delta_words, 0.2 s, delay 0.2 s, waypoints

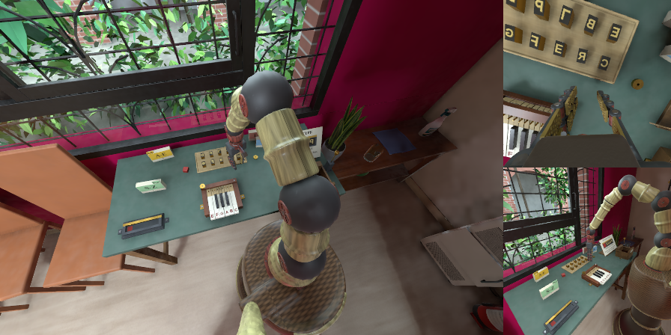R -75 837 570, -1 100 0, 82 1 57, 43. Base. Camera 905, 0 84 54, 100 0 0

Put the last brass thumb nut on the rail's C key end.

R right 48 down 8 away 40 ccw 17 B500499500
